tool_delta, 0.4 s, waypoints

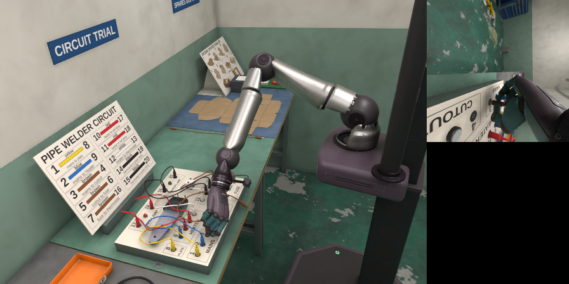R -73 755 764, -61 77 -20, 31 0 -95, 0, tips 18 35 106, 19 57 108, 7 44 65, -10 42 58, -22 41 52. Base. Camera 1591, -3 50 87, 100 7 0

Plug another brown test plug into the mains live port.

R500500500500499500511t500493500i499509500m500499509r500499508l501498507 B500500500
